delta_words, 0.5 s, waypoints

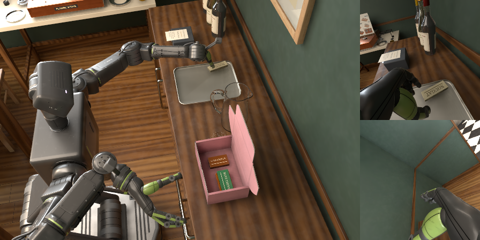R -50 847 384, 99 9 11, 8 33 -94, 96, tips 15 -12 123, 21 106 124, 4 106 125, -13 107 122, -28 104 102. L 80 1147 1218, 42 90 11, 28 -1 -96, 30, tips 15 -16 124, 15 -78 126, 6 -43 75, -10 -40 66, -21 -40 59. Base. Camera 1243, -5 80 60, 100 6 0

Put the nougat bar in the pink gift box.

R right 0 tipaway 0 L right 18 down 6 away 33 ccw 6 open 1t500500500i500500500m500500500r500500500l500500500 B500500500
